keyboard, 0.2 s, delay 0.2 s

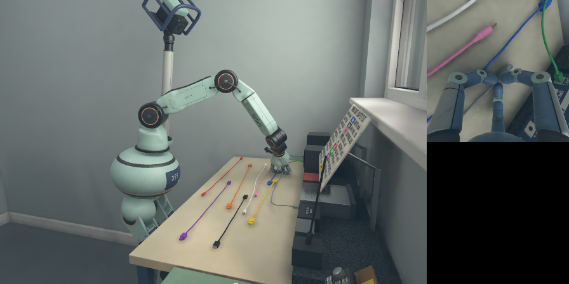R 348 480 1443, 26 82 52, 96 -29 -1, 8, tips 0 -10 132, 12 7 132, -10 6 133. Base. Camera 487, -1 21 98, 100 3 0

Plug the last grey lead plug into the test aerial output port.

> a1 r14 x8
